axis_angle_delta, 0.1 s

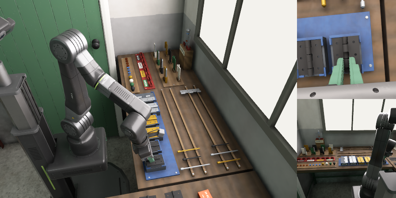R 381 -258 56, 30 0 -96, 0 -100 0, 10. Base. Camera 279 -835 881, 13 76 -64, 98 -18 -2

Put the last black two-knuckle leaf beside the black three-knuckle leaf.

position: -0.1 0.0 -0.3; gripper: 0.0
base: 0.0 0.0 0.0
